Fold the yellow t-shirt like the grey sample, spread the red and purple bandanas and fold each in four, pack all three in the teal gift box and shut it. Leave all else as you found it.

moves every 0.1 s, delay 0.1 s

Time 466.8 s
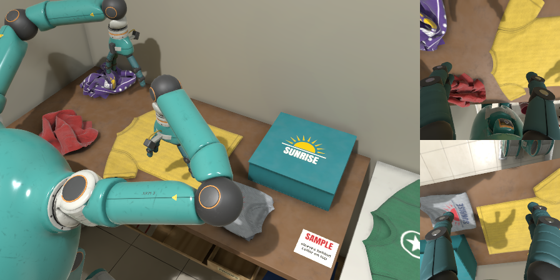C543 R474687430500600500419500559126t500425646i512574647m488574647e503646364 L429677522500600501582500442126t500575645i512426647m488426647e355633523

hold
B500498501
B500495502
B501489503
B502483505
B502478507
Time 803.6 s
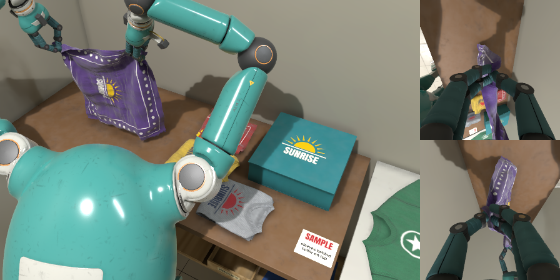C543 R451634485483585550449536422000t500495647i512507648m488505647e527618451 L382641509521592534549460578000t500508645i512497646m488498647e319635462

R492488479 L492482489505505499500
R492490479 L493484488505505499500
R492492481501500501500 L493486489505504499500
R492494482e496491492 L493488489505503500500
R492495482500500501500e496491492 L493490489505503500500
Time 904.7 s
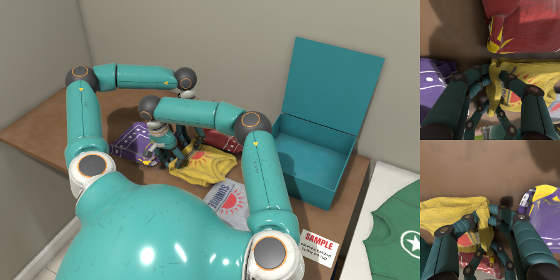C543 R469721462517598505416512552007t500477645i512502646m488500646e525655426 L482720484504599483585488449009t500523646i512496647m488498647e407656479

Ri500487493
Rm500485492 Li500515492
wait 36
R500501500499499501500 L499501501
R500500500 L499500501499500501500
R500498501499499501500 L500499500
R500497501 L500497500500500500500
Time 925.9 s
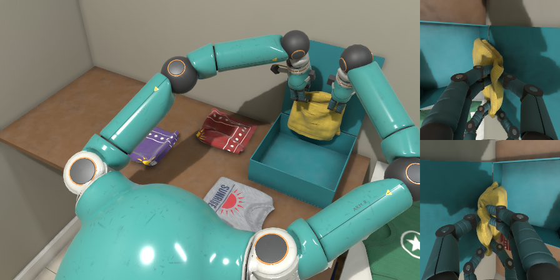C543 R592671472512589544457544421003t500480644i512500645m488500646e601649380 L570671484530590533543456579003t500520645i512500645m488501646e479633453

R501513502 L501515502
R500514502 L500515502
R500514501 L500514501
R500514499 L499513499
R498513496 L498513497
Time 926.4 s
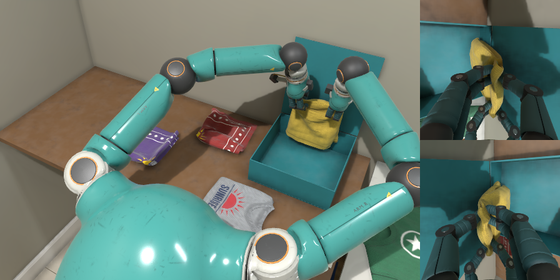C543 R593679473512589544457545422003t500480644i512500645m488500646e603651379 L570679485531589534543455579003t500520645i512500645m488501646e478635456

R497512494 L497512494
R496512492499500500500 L496512492499500501500
R495512491499500501500 L495512491
R495512491499500501500 L495512492499500501500
R496511492498500501500 L495511492499500501500
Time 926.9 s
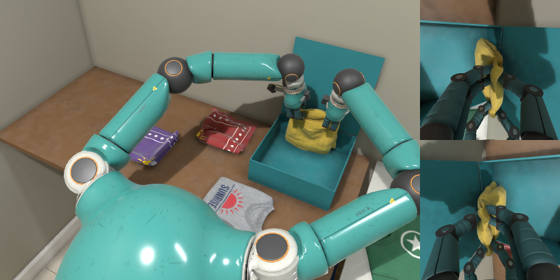C543 R591686470512589544457544421003t500480644i512500645m488500646e605654376 L568686482530589533543456579003t500520645i512500645m488501646e476636459

R496511492498500501500 L495511492498499501500
R495511492498500501500 L495510492497499501500
R496510492498500501500 L495510492497500501500
R496509491497500501500 L495509492498500502500
R496509492497500501500 L496509492498500502500
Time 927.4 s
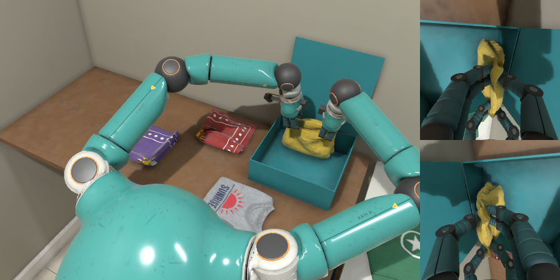C543 R589692465510591541456541420003t500480644i512500645m488500646e606656373 L566692477528591530544460581003t500520645i512500645m488500646e474637460

R496508493498499501500 L496508492498500501500
R498505496499499501500
R499501499 L499501499
Le500497498
hold
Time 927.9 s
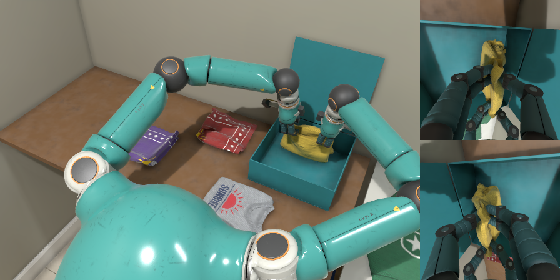C543 R587695462508592538456538419003t500480644i512500645m488500646e607657372 L564695474527592528544463582003t500520645i512500645m488500646e473638461

hold
hold
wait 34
R499501496499501500500 L498502498499500501500
R498503493498501501500 L496503495498500501500
R497504491498500501500 L495504493498500501500
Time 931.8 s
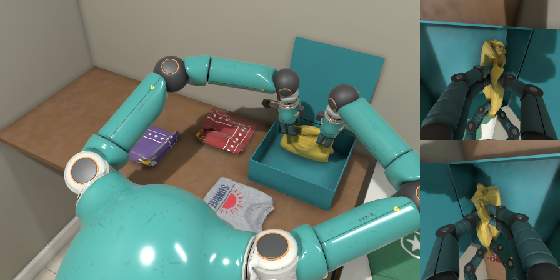C543 R587696462509592537455537419003t500480644i512500645m488500646e607657371 L564696474526593527544463582003t500520645i512500645m488500646e474637461

R496505491498500501500 L495505492498500501500
R495506490497500501500 L495506491497500502500
R494507490497500502500e501498495 L495507490497500502500
R495507490497500502500 L494507490497500501500
R495507490496500502500 L494508490497500502500
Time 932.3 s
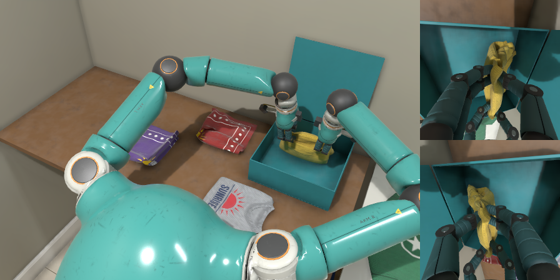C543 R584699456506594533454532417003t500480644i512500645m488500646e607657369 L561699469524594523546468583003t500520645i512500645m488500646e473637462

R495509490496500502500m500484491 L494508490496500502500
R495510490496500502500 L495509489496500502500
R494510490496500502500 L495509491496500502500
R495510490496500502500 L494510491496500503500
R495510491496500502500 L494511491496500503500
